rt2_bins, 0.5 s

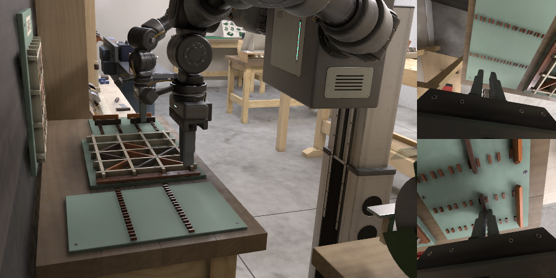R 475 -471 18, 0 0 -100, 12 -99 0, 6. L 435 273 135, 0 0 -100, 12 -99 0, 15. Camera 574 1086 437, -21 -93 -30, -98 21 4

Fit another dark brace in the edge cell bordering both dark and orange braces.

0 123 174 160 129 132 98 255 128 128 128 128 128 128 220
